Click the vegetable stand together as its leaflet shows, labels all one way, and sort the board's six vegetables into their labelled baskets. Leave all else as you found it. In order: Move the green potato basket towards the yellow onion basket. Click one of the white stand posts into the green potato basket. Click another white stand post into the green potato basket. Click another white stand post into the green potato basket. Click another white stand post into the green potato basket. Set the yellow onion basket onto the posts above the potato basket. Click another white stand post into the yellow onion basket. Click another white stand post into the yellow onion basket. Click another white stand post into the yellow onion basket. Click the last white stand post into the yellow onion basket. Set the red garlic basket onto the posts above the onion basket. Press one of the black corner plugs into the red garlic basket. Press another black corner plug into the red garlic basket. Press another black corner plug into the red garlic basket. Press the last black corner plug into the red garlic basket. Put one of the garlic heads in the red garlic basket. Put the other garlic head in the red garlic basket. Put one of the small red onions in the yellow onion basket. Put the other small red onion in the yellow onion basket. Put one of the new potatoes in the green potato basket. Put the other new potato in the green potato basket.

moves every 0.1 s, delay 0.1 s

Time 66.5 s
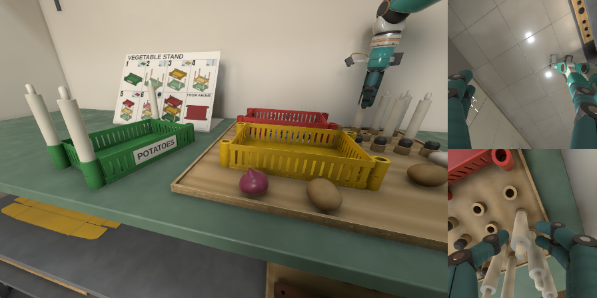C524 R607524381499600500565500576035t500473645i512526646m488525646e606449308 L381483157500600500575500567126t500575645i512426647m488426647e429442102 E458524

R500530499
R500519500
R500508500
R500501500
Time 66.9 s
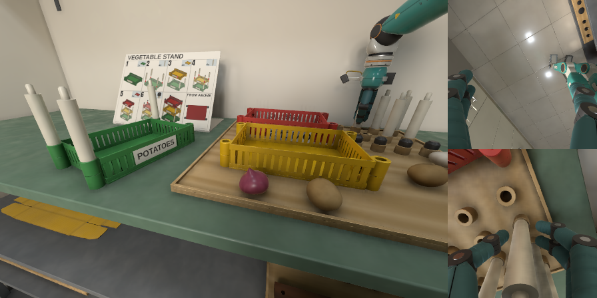C524 R607533381499600500565500576035t500473645i512526646m488525646e605451309 L381483157500600500575500567126t500575645i512426647m488426647e429442102 E458524

hold
Ri500499500m500499500
Rt500504500i500495500m500495500
hold
Ri500495500m500495500
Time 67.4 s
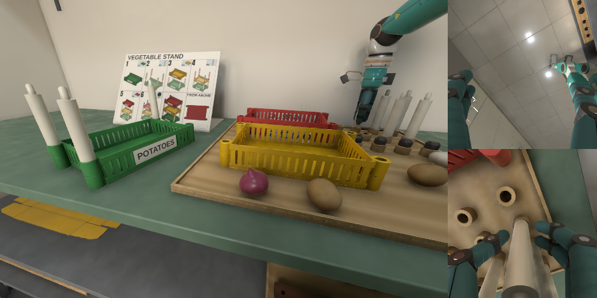C524 R607533381499600500565500576028t500476645i512522646m488521646e605451309 L381483157500600500575500567126t500575645i512426647m488426647e429442102 E458524

Rt500504500i500495500m500495500
Ri500496500m500496500
Rt500503500i500495500m500495500
Rt500503500i500495500m500495500
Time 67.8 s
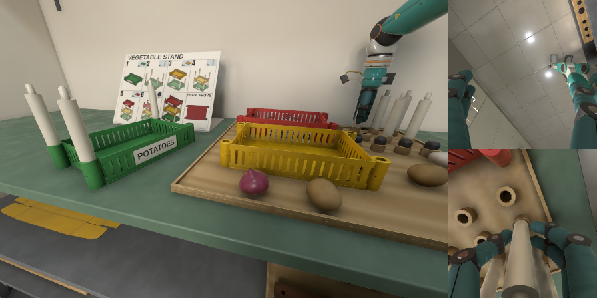C524 R607533381499600500565500576021t500479645i512517646m488517646e605451309 L381483157500600500575500567126t500575645i512426647m488426647e429442102 E458524

Rt500499500i500495500m500495500
Ri500495500m500495500
Ri500501500m500495500
Ri500501500m500495500
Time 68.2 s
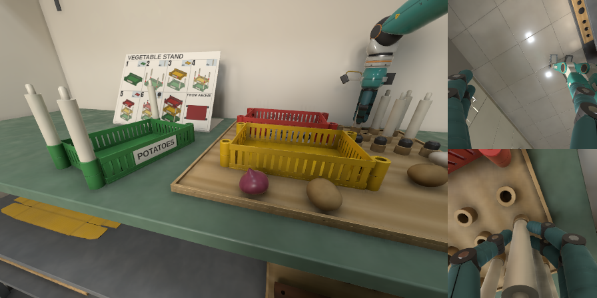C524 R607533381499600500565500576017t500478645i512514647m488511647e605451309 L381483157500600500575500567126t500575645i512426647m488426647e429442102 E458524

Rt500499500m500495500
Rm500495500
Rt500505499i500495498m500496498
Rt500512497i500490497m500492496
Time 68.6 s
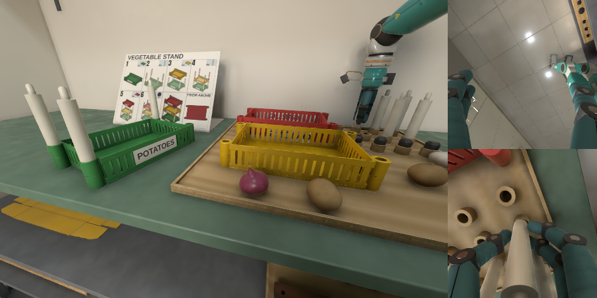C524 R607533381500600500565500576014t500479645i512513646m488507647e605451309 L381483157500600500575500567126t500575645i512426647m488426647e429442102 E458524

R500500500t500513496i500490496m500491495
R500488500t500513495i500490496m500491495
R499472500t500515494i500487495m500489495
R492461499t500517493i500486494m500488494
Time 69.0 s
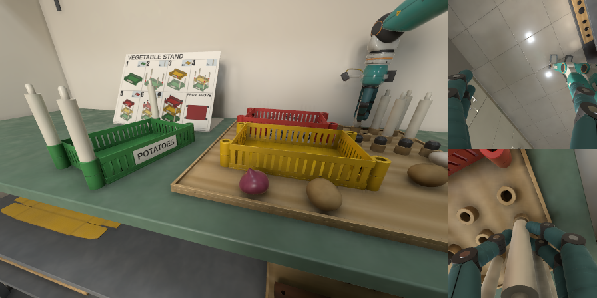C524 R607527381500600500565500576011t500481645i512512646m488506645e606450308 L381483157500600500575500567126t500575645i512426647m488426647e429442102 E458524

R481458498
R464468496t500518493i500485494m500488495
R447485493t500520491i500483493m500487494
R438496492t500521490i500482492m500486493
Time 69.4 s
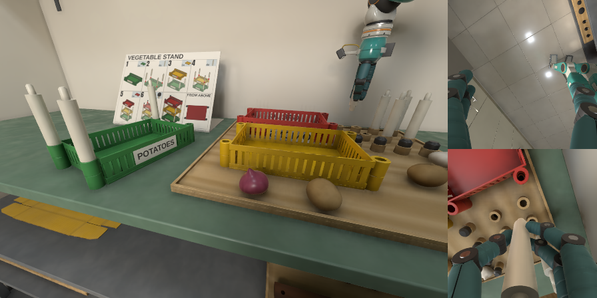C524 R593514379500600500565500576010t500482645i512512646m488505645e607446305 L381483157500600500575500567126t500575645i512426647m488426647e429442102 E458524

R436500492t500518492i500484493m500488494
R437501492m500489495
R437501493e484504514
R436501493e480503516
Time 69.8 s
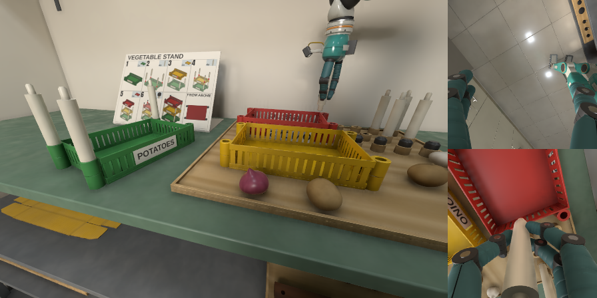C524 R561514375500600500565500576010t500482645i512512646m488505645e602447310 L381483157500600500575500567126t500575645i512426647m488426647e429442102 E458524

R436501492
R438502491500500500500
R437501492
R437501492
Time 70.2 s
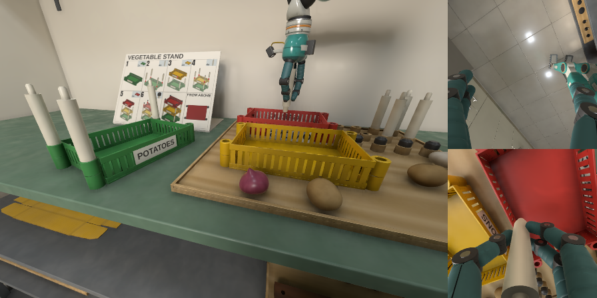C524 R537514371500600500564500576010t500482645i512512646m488505645e591450318 L381483157500600500575500567126t500575645i512426647m488426647e429442102 E458524

R437501492500500501500
R437501492e460504516
R436501492e454503515
R437501492501500500500
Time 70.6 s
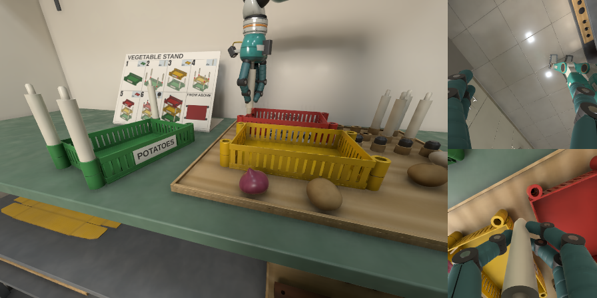C524 R510514367500600500564500576010t500482645i512512646m488505645e572452326 L381483157500600500575500567126t500575645i512426647m488426647e429442102 E458524

R437501492
R440501493
R444500493
R455500494
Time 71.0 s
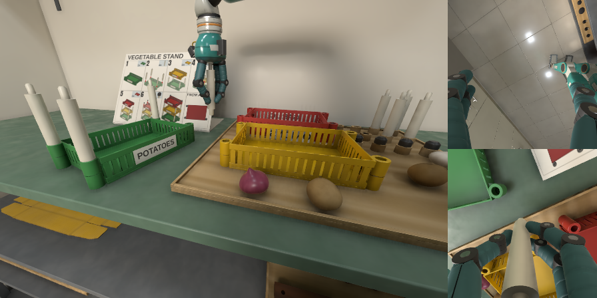C524 R484515363500600500564500576010t500482645i512512646m488505645e550455328 L381483157500600500575500567126t500575645i512426647m488426647e429442102 E458524

R467500495
R482500498
R494501500
hold
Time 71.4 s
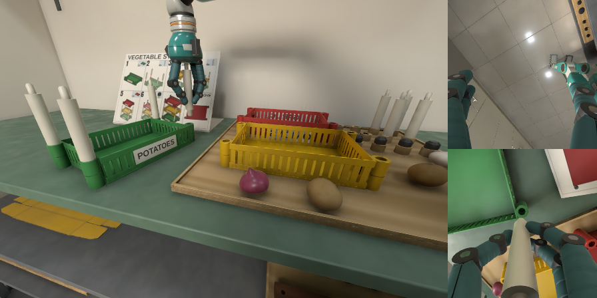C524 R474515362500600500564500576010t500482645i512512646m488505645e541456328 L381483157500600500575500567126t500575645i512426647m488426647e429442102 E458524

hold
R500500500
Rm500490496
R499502501
R497508504499500499500
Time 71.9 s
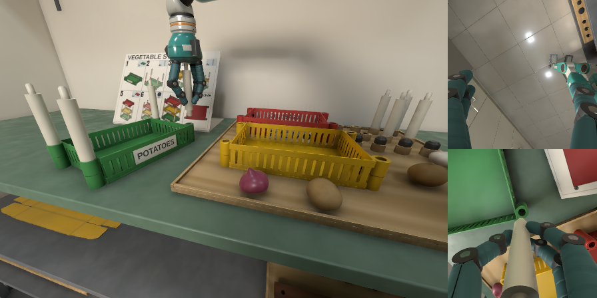C524 R474515362500600500564500576010t500482645i512512646m488505646e541456328 L381483157500600500575500567126t500575645i512426647m488426647e429442102 E458524

R495514506499500498500
R495514504
R497511502500500499500
R500510501
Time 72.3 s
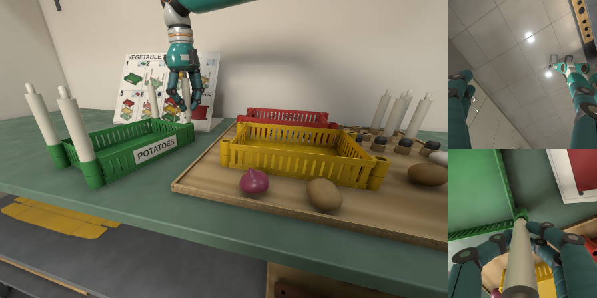C524 R472520364502600499564499576010t500482645i512512646m488505646e536459327 L381483157500600500575500567126t500575645i512426647m488426647e429442102 E458524

R501511500
R500512500
R499514500
R500514500
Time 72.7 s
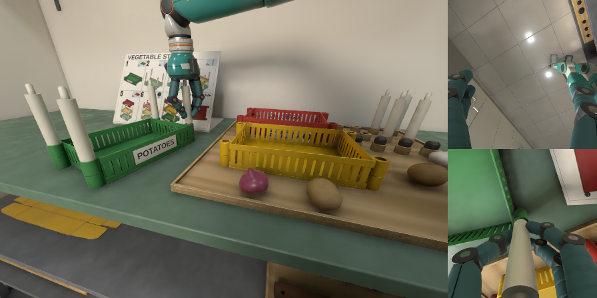C524 R472526364502600499565499576010t500482644i512512646m488505646e536462327 L381483157500600500575500567126t500575645i512426647m488426647e429442102 E458524

R500515500t500518492i500483493
R500515500t500521490i500481491m500488494
R500512500t500523489m500483491
R500507500t500525488i500479491m500482490
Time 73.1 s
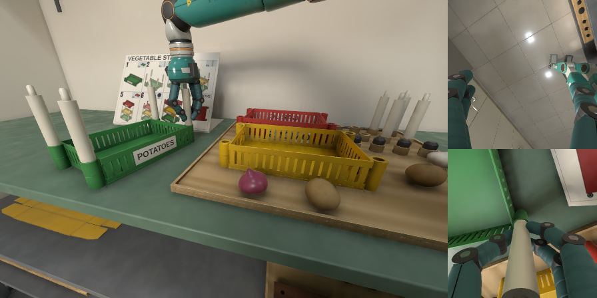C524 R472526364501600499565500576009t500482644i512512646m488505645e536462328 L381484157500600500574500567126t500575645i512426647m488426647e429442102 E458524

R500502500
R500498500
R500496500
R500496500t500524488m500483491
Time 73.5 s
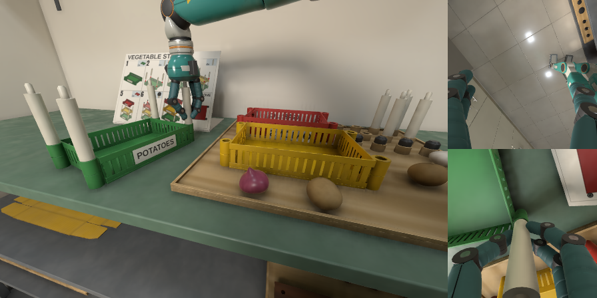C524 R472525364502600499565500576009t500482644i512513646m488504645e536461327 L381483158500600500575500567126t500575645i512426647m488426647e429441102 E458524

Rt500518492i500483493m500489494
Rt500517493i500484494m500490495
Rt500519492i500483493m500488494
R500500500t500513495i500488496m500492496
R500502500t500503499i500497499m500498499
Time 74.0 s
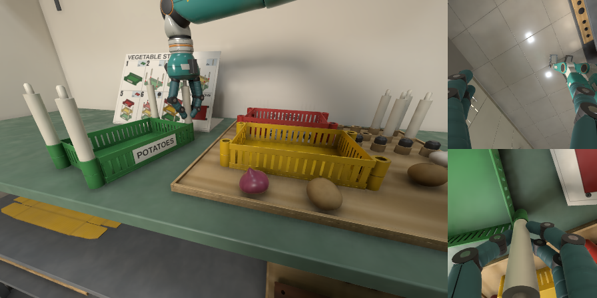C524 R472525364502600499565499576010t500482645i512513646m488504645e536461327 L381483157500600500575500567126t500575645i512426647m488426647e429442102 E458524

R500504500t500499500i500501500m500501500
Rt500498500i500502500m500502500
Rt500497500i500503500m500503500
Rt500495500i500506500m500507500
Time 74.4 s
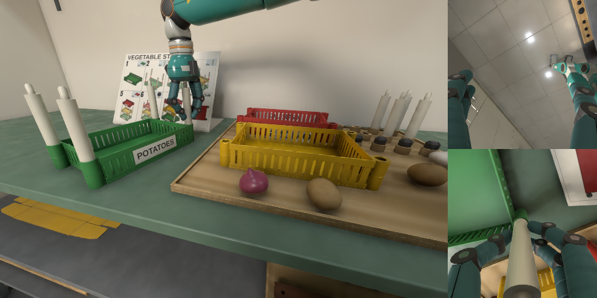C524 R472525364502600499565499576015t500479645i512515647m488506646e536462327 L381483157500600500575500567126t500575645i512426647m488426647e429442102 E458524

R504499498t500486500i500517499m500520500
R515493493t500478501i500523500m500531500
R528488487t500473500i500526500m500531501
R543488481t500479500i500521500m500528500e554482502
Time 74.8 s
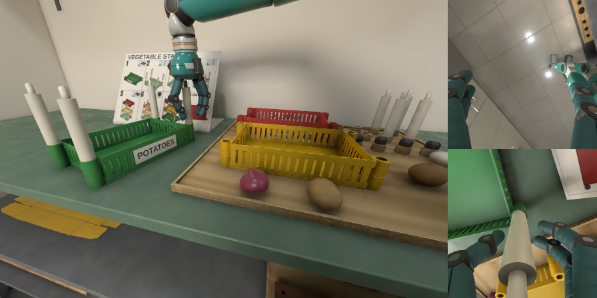C524 R479522361502600499564499576059t500458646i512537647m488533646e545459329 L381483157500600500575500567126t500575645i512426647m488426647e429442102 E458524

R554491476500500501500t500489500m500517500
R558492474t500498500
R559491474i500503500
R558492474499500500500
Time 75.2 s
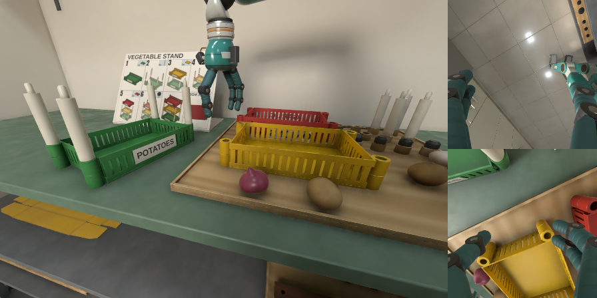C524 R503518351501600501564499576084t500448646i512549647m488549646e573452326 L381483157500600500575500567126t500575645i512426647m488426647e429442102 E458524

R558492474
R558491474499500500500
R558491474
R555492475499500501500
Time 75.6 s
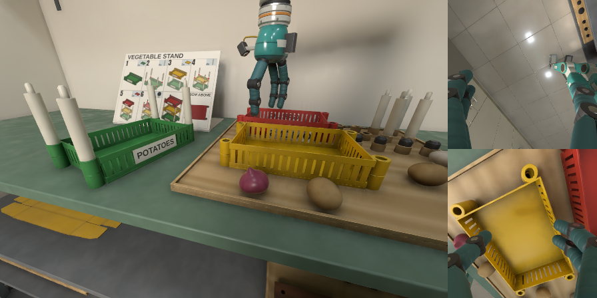C524 R528514340500600501564499577084t500449645i512550647m488550646e598446313 L381483157500600500575500567126t500575645i512426647m488426647e429442102 E458524

R549493478
R538494483
R526496488
R513498494
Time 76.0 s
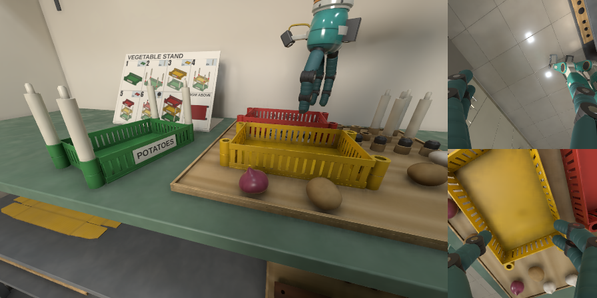C524 R545512332499600500564500577084t500449645i512550647m488550646e612442298 L381483157500600500574500567126t500575645i512426647m488426647e429442102 E458524

hold
hold
hold
B503503496
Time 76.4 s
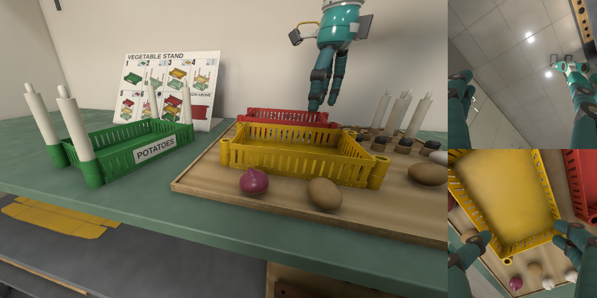C524 R546512332500600500564500577084t500449645i512550647m488550646e613441297 L381483157500600500575500567126t500575645i512426647m488426647e429442102 E458524

B511509488
B521516478
B529522468
B536527461
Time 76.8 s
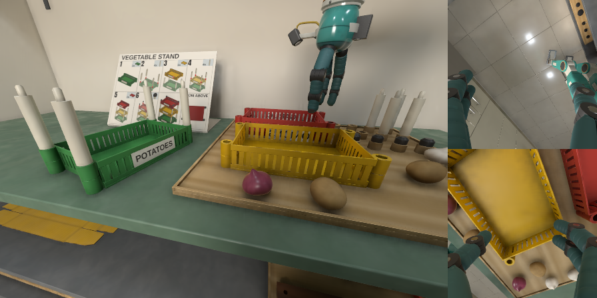C524 R546512332500600500564500577084t500449645i512550647m488550646e613441299 L381483157500600500575500567126t500575645i512426647m488426647e433442100 E458524

B540530457
B541531456
B539529457
B535526461
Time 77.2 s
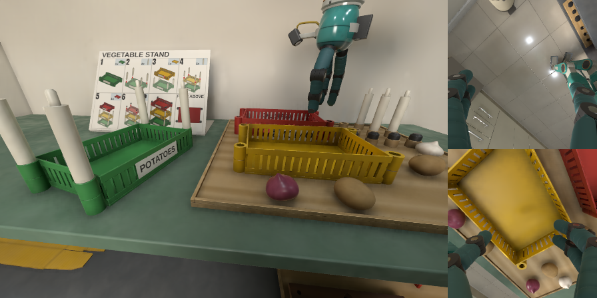C524 R546512332500600500564500577084t500449645i512550647m488550646e614441299 L381483158500600500575500567126t500575645i512426647m488426647e434441101 E458524

B529522468
B520516478
B511508488
hold
